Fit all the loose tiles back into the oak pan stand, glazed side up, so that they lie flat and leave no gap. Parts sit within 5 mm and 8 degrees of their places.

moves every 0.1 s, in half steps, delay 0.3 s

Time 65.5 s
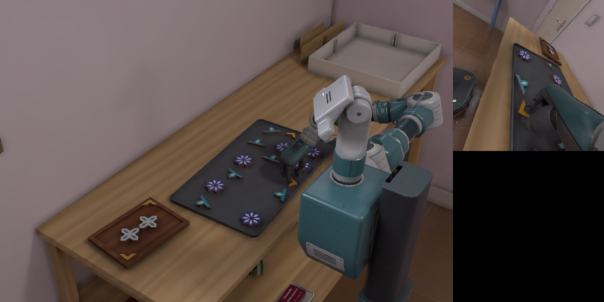C535 R556810645499600499413498451000t515537625i516558625m507544574r490540565l479539559e648737634

R477458486501498501500m500500497
R456454473500496500500m500500497r500500497l500500498
R428466459500492500500m500500497r500500497l500500498
R405480447500490500500
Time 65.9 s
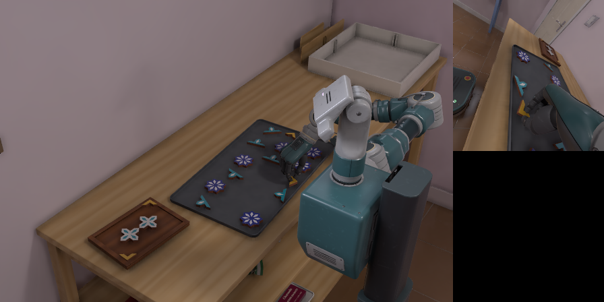C535 R555806645499600499413498451000t515537624i516557625m507544570r490540562l479539556e648737634

R394490442500490500500m500500497r500501497l500501498
R394496439500490500500e402532549
R396498440500490500500m500500497l500501498
R396498440501490501500
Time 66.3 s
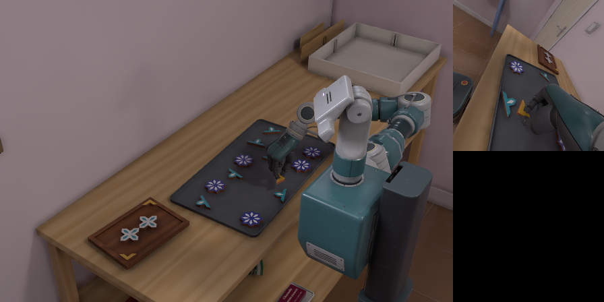C535 R541800638499600499415498447000t515537624i516557625m507544567r490540559l479539554e639741640

R397500439501490501500t502511496m500501498r499501499l500501499
R396498440501490501500
R396498440500490500500e380512509
R394498439500490500500r500502499
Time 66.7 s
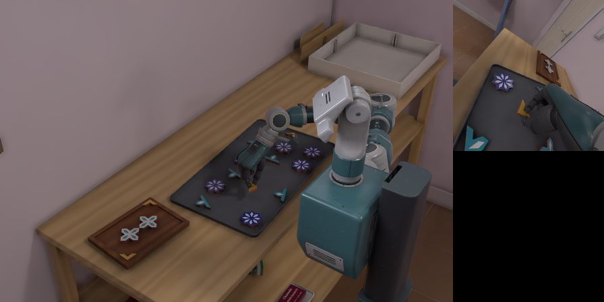C535 R515800624499600499420499440000t515537624i516557625m507544563r490541557l479541551e610749651

R396498440501488501500
R397500439500488503500
R396500440500490503500
R400504442501490501500e391506464
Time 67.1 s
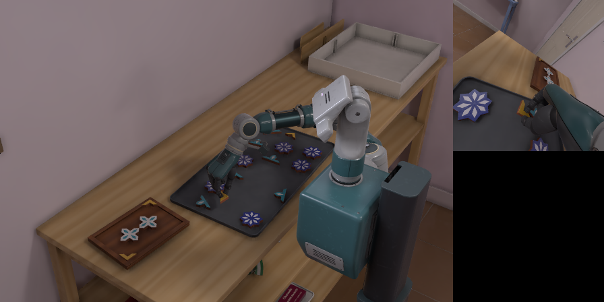C535 R491800612500600499425499434000t515537624i516557625m507545562r490543556l478541551e582752652

R415510452501492501500e411504464
R435516463501494501500
R460518477
R482516487500498503500
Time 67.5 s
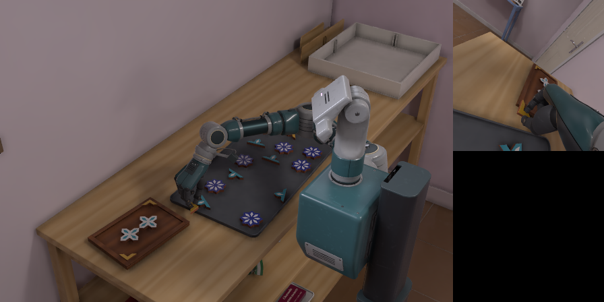C535 R469801600500600499431499428000t515537624i516557625m507545562r490543556l478541551e559754645

R494510494
hold
hold
hold
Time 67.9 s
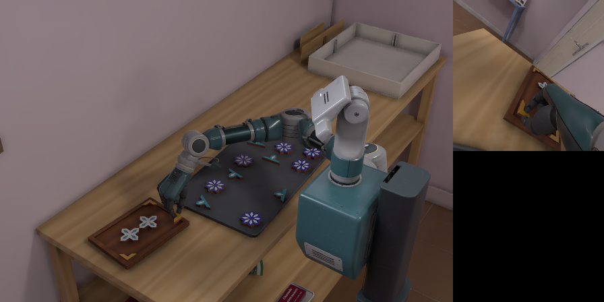C535 R461804596499600499433499426000t515537624i516557625m507545562r490543556l478541551e553756642

R499502499500506500500
R499506499500512500500
R499506499500510500500
R500506497
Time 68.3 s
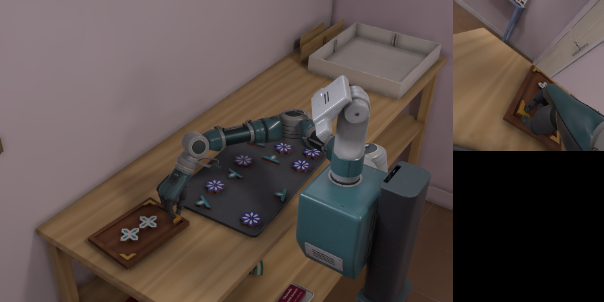C535 R461805596499600499432498427000t515537624i516557625m507545562r490543556l478541551e553756642

R500506497
R500506497
hold
hold
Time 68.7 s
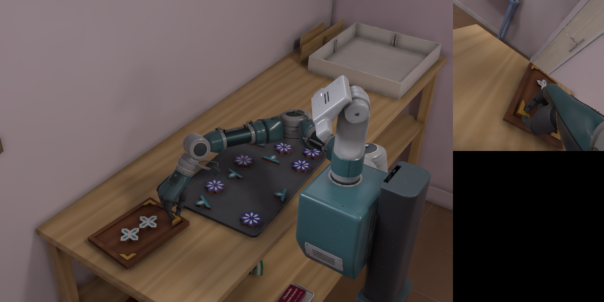C535 R461806596499600499429498430000t515537624i516557625m507545562r490543556l478541551e554757642

hold
Rt501505498i501495498
Rt499500500i500499500
Rt500499500i500501500
Rt500499500i500502500
Rt501498500i500502500
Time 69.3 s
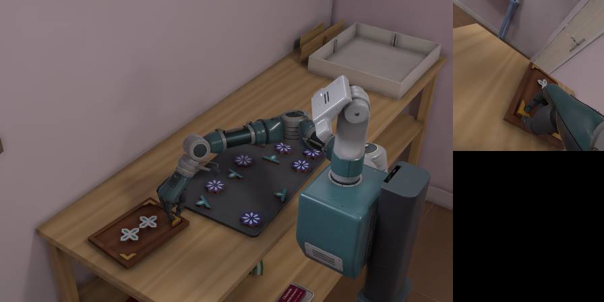C535 R461807596499600499429498430000t515537624i516557625m507545562r490543556l478541551e554757642

Rt500497500i499503500
Rt500493500i499507500m500499504r500498504l500500502
Ri499506500r500499503l500499503
Rm499499508r500498507l501498506
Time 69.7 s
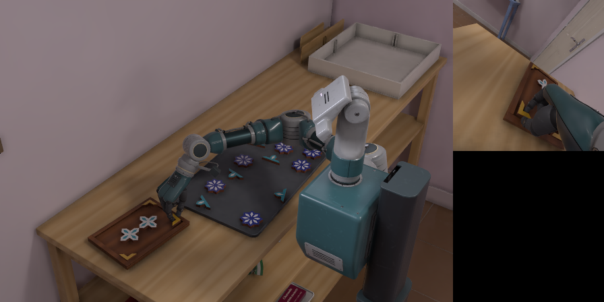C535 R461807597499600499429498430002t515535624i516559625m507545562r490543556l478541551e554757642

Rm499500505r500500504
Rr500500504l500500503
Rm500500502r500500502l500500502
Rm500500502r500500502l500500502
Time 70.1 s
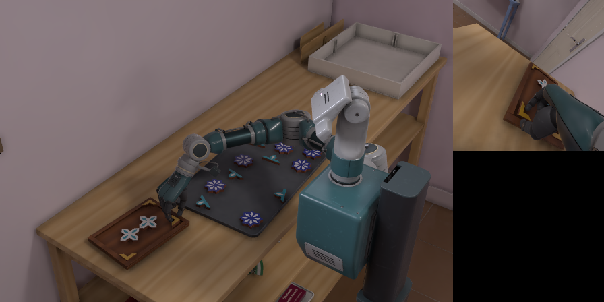C535 R461807597499600499429498430011t515528624i515566625m506544568r490541561l478540556e554757642

Rm500500502
Rm500500502r500499501
R503500500m500500502r500499501
R508500506m500500502
R516500504r500499501
R521500499
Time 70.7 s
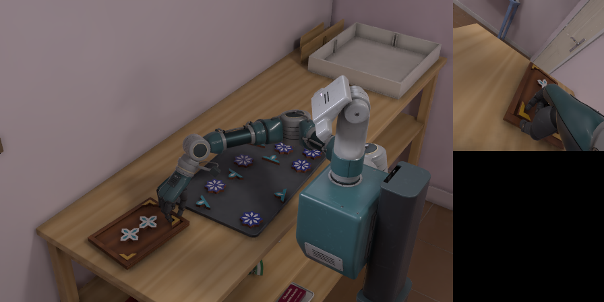C535 R461807597499600499429498430011t515528624i515566625m506544572r490541565l478539559e554757642

R520500494r500500501
hold
Rt500499500
hold
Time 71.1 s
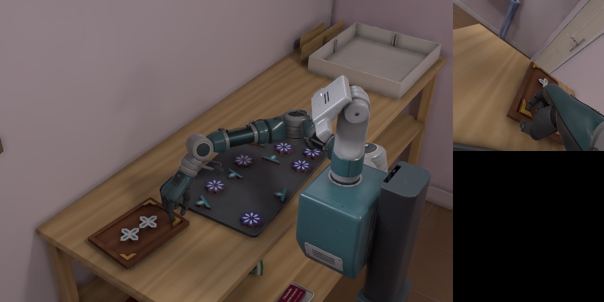C535 R464807597498600499429498430011t515528624i515566625m506543574r490540566l478539559e557757644

hold
R503484497
R506470500500504500500
R514464514501516499500
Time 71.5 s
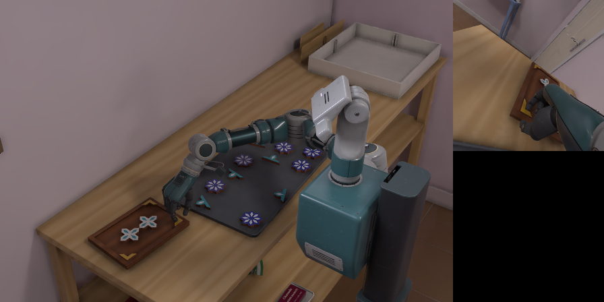C535 R465807597499600499429498430012t515527624i515566625m506543574r490540566l478539559e557757644

R527468530503530500500e540470523
R539478543503544500500e559472529
R549490553504554501500e569478527
R552498558504560501500e575484524
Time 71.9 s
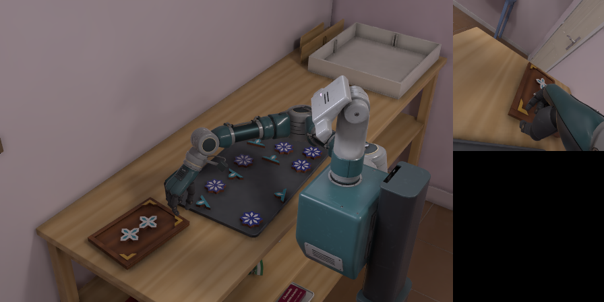C535 R468801601499600500421499439012t515527624i515566625m506543574r490540566l478539559e562753647

R552498558504562501500
R551500557504560501500
R551500557504560501500
R551500557504560501500
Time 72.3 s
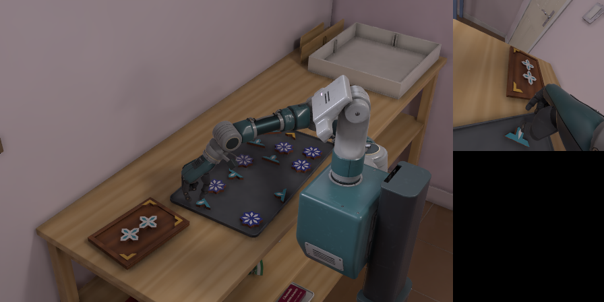C535 R479799613498600504403499478012t515527624i515566625m506543574r490540566l478539559e578749652

R552500558504560501500
R551500560504560504500
R551500560504562504500
R551500557504562504500e531498500
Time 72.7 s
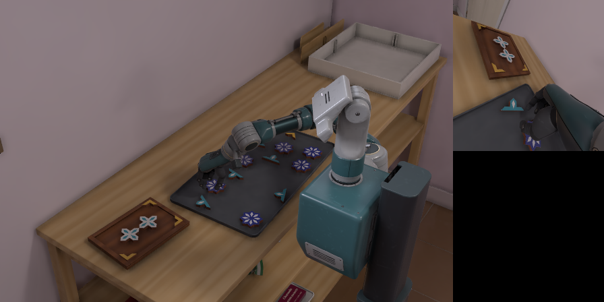C535 R490799626499600507402497522012t515527624i515566625m506543574r490540566l478539559e590749653

R551500557504560504500e528496500
R551500557504560504500e525498500
R552500558504560504500
R552500558504560504500
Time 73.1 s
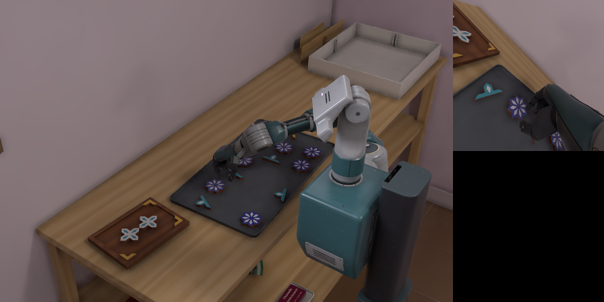C535 R501799639498599511422492562012t515527624i515566625m506543574r490540566l478539559e598749653

R552500558504560504500
R549500558506560506500
R551502560504560507500
R552500558504560507500
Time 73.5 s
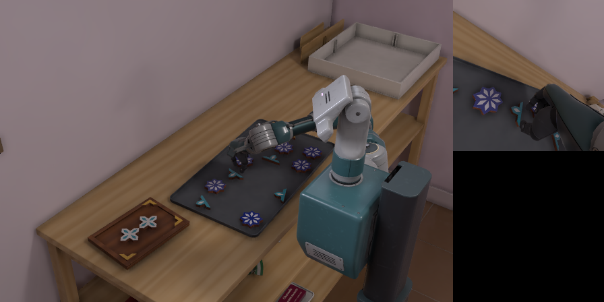C535 R513799653499599514458487590012t515527624i515566625m506543574r490540566l478539559e602750652

R552500558504560507500e504498499
R551500557504560507500e506496500
R551500560506560509500
R552500558504560510500
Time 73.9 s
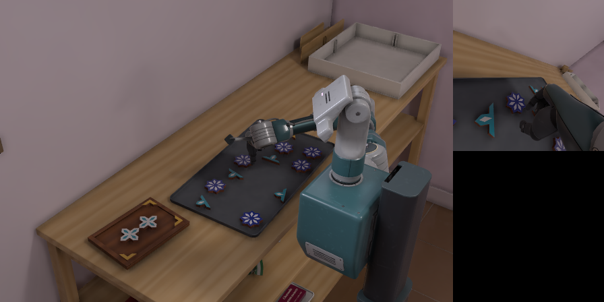C535 R523799664500599517496483598012t515527624i515566625m506543574r490540566l478539559e604751652

R552498558504560510500
R551498557504558510500
R549498558504558510500
R552500558506560511500
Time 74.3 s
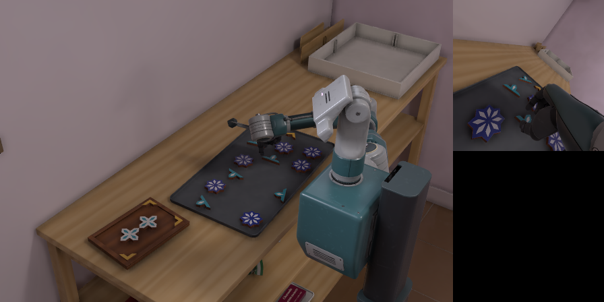C535 R536799679501598520546482587012t515527624i515566625m506543574r490540566l478539559e606751652

R552498558504560513500e499494501
R552498558504558513500e499492501
R551498560506558514500e496494501
R551502557506558514500e493496501
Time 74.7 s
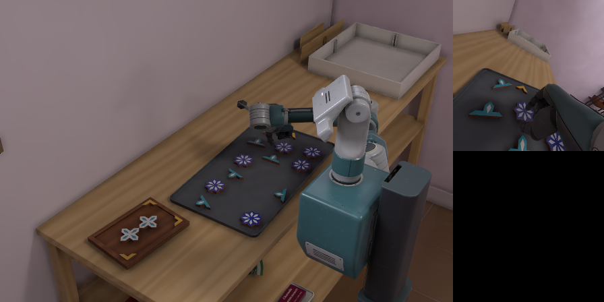C535 R547800692502597522580485558012t515527624i515566625m506543574r490540566l478539559e606752652

R549502555504556513500e490498501
R541510547503548511500
R532516535504536510500
R520520520503522506500
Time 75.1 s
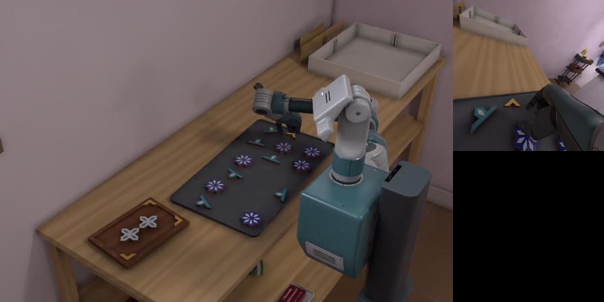C535 R558800705502597524598493518012t515527624i515566625m506543574r490540566l478539559e605751652

R511516509501510501500
R503510500501504501500
hold
hold
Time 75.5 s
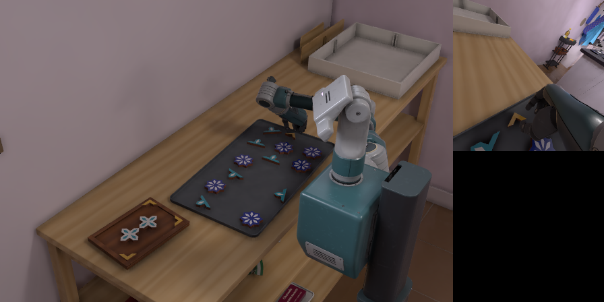C535 R563804711503597525600497499012t515527624i515566625m506543574r490540566l478539559e603752652

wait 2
R499504501501502499500
R497510503
R497516500
R500518497
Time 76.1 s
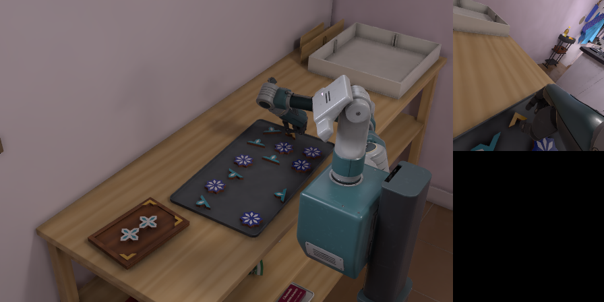C535 R563805711502597526600498499012t515527624i515566625m506543574r490540566l478539559e604752652

R500516497
R500512497
hold
hold
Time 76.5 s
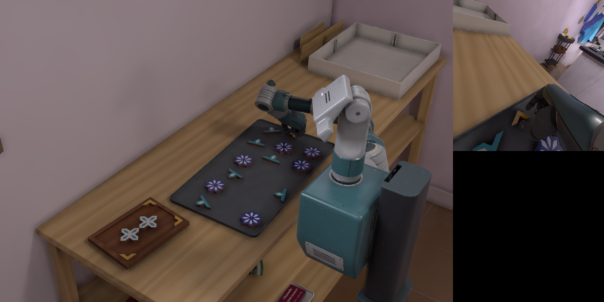C535 R563809712503596526600497498012t515527624i515566625m506543574r490540566l478539559e602754652

hold
hold
hold
hold
R501496499
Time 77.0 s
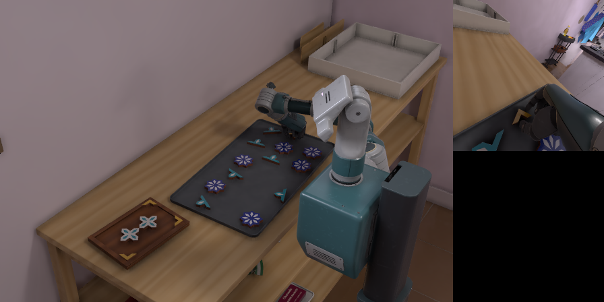C535 R563810712503596526600497498012t515527624i515566625m506543574r490540566l478539559e602755652

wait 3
Rt500505500i500495500
R501500496
Ri500495500
Rt500504500i500494500
Rt500504500
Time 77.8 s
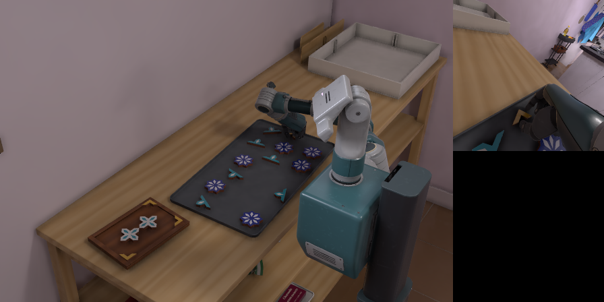C535 R563810712503596526600497498009t515529624i515564626m506543574r490540566l478539559e602754652

Rt500504500i501494500
Rt500504500i501494500
Rt500501500i500497500
Rt501505498i501494497r500500499
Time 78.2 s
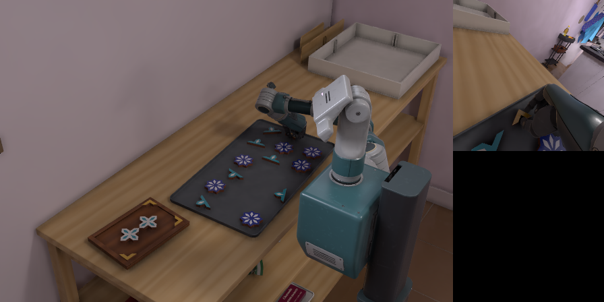C535 R563810712503596526600497498001t515534624i516558626m506544574r490540566l478539559e602755652

Rt501509497i501491496m500500497r500500497l501500498
Rt501512496i502489495
Rm500500497r500500497l501500497
R499490496m500500497r500500497
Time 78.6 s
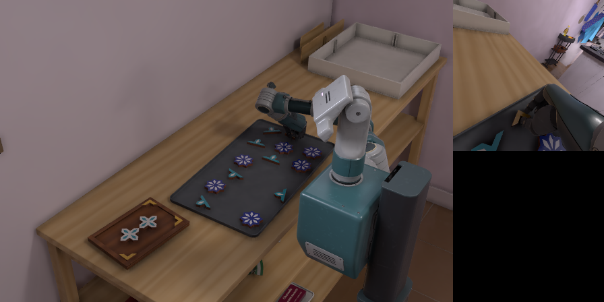C535 R563810712503596526600497498000t515535624i516556626m506544574r490540566l478539559e602755652

R499474496m500500497r500500497l500500498
R490460487500496500500t502512496m500500497r500500497l500500498
R472456472500486500500
R448462450500476500500m500500497r500501497l500501498e493482504
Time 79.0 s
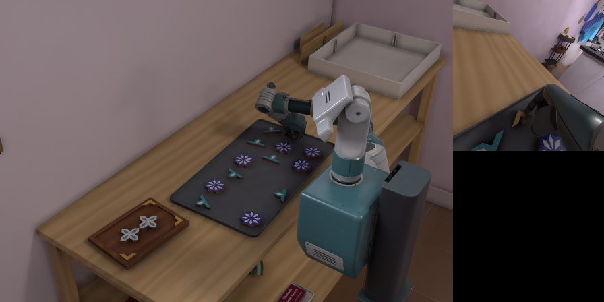C535 R563809712503596526600497498000t515535624i516555625m506544570r490540562l479540556e602754652

R425474430501466499500e487478504
R411486419501460499500t502511497m500500497r500501497l500501498e476482504
R408496416499458499500e469492503
R408498416497458500500m500500497r500501498l500501498
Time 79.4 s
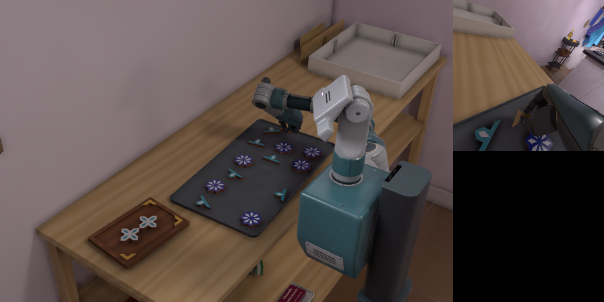C535 R554800705500596527599497511000t515536624i516555625m506544567r490540559l479540554e601750653

R411500416499458501500
R410498418500458500500
R408498416500458500500m500501499r499502499e446502497
R408498416500458500500e441502494
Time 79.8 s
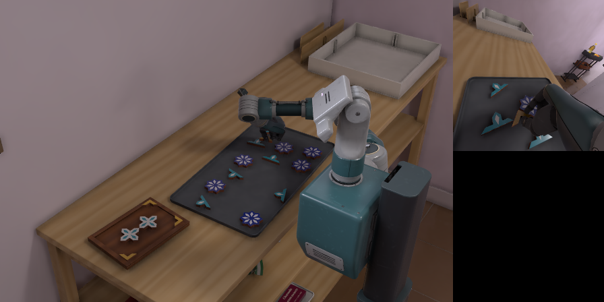C535 R534800687492597525591497541000t515536624i516555625m506544564r490541556l478541551e594750653

R410498418500458500500e442500493
R410500418500456500500
R408498416500456500500
R408498416499458501500
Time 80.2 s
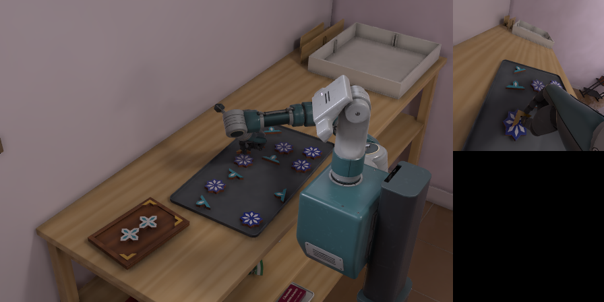C535 R516799672486596522576496564000t515536624i516555625m506545562r490543556l478542551e584750652

R410498418499458501500e435498480
R408498419500458500500e435494477
R408498419501458501500e434496473
R410500418500458500500e436498470
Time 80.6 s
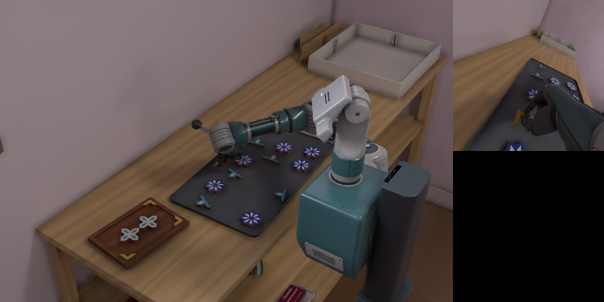C535 R493800653479597515549497587000t515536624i516555625m506545562r490543556l478542551e566751648

R410498418500458500500e435496466
R407496418499458501500e438498463
R408498419500458503500e442498462
R408498419500456503500e445500459
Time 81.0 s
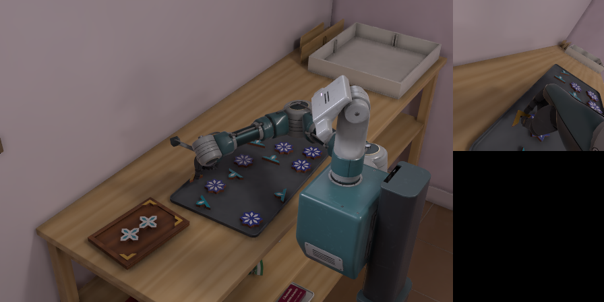C535 R473800636476597508519496598000t515536624i516555625m506545562r490543556l478542551e551750642

R408498419500456500500e442498453
R410500418500458500500e445500450
R407500418499458501500e448500447
R407498418499458501500e448498442
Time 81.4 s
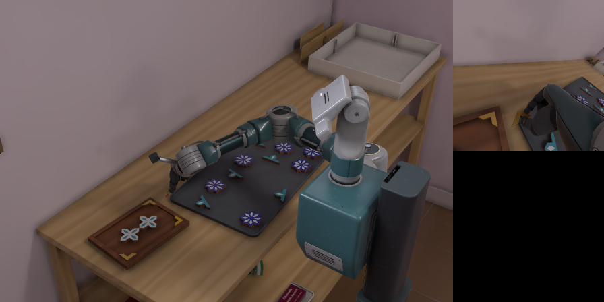C535 R452800618475597500487497599000t515536624i516555625m506545562r490543556l478542551e538749632

R408498419500458503500e448502436
R408498419500458503500e451504431
R407502420499458501500e448502419
R415506426499462501500
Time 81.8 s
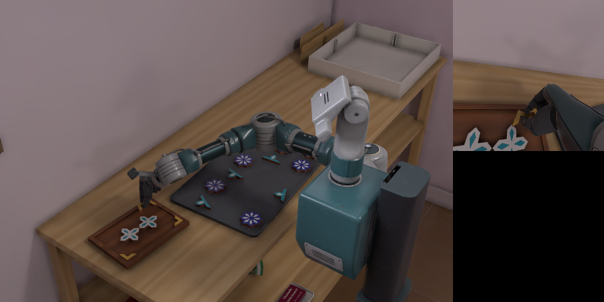C535 R434800603477597492460498592000t515536624i516555625m506545562r490543556l478542551e529749623

R432512440500470503500
R455518460500478503500
R476520479500488503500
R490514493
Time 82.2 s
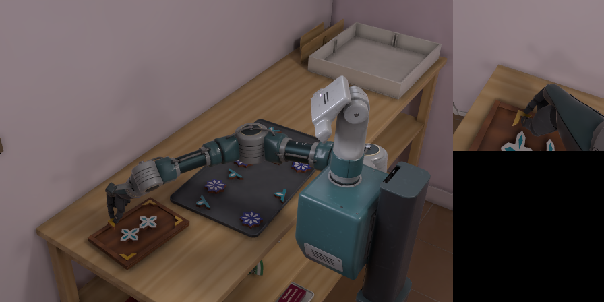C535 R412801584481597485432498573000t515536624i516555625m506545562r490543556l478542551e516750602

R499506499
hold
hold
R503498500500498500500
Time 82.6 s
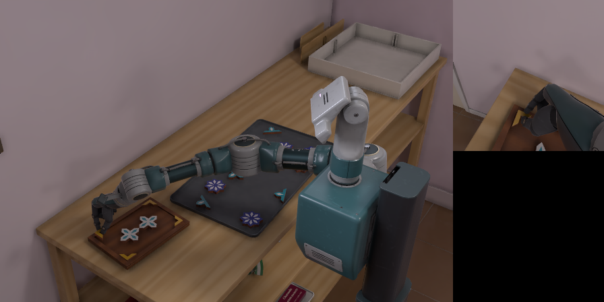C535 R407804580481597483427497568000t515536624i516555625m506545562r490543556l478542551e514752597

hold
hold
hold
hold
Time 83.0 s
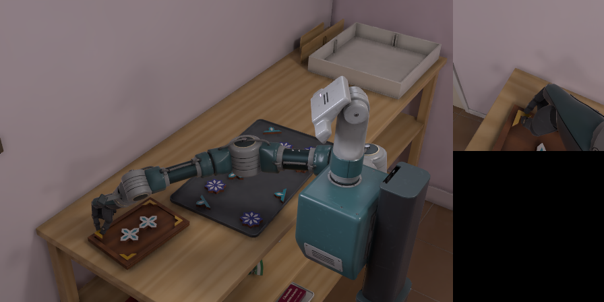C535 R407804580481597483426497567000t515536624i516555625m506545562r490543556l478542551e514752598

hold
R503500500
hold
R503500500
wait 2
R504502501500504500500
R506506506500508500500
R506506503
R503504500
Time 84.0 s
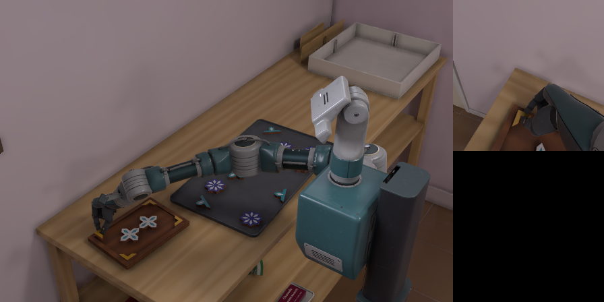C535 R407805581481597483427497568000t515536624i516555625m506545562r490543556l478542551e514752598

R501504499t502512496i501490497
R501504499
hold
hold
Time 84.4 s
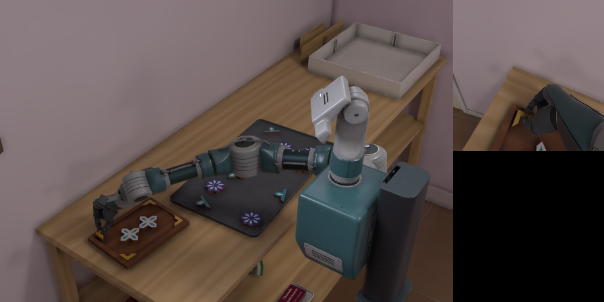C535 R407806581481597484429497570000t515536624i516556625m506545562r490543556l478542551e514753598

hold
Rt501505498i501494498
Rt500499500i500499500
Ri500501500
Rt500499500i500502500
Rt500498500i500502500
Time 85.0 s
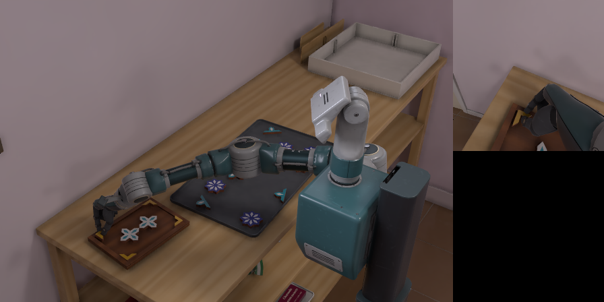C535 R407807581481597484429497570000t515536624i516556626m506545562r490543556l478542551e514753597

Rt500497500i499503500
Rt500492500i499509499m500499504r500498504l500499503
Rt500494500i499508499
R504500499m500499508r500498507l501498506
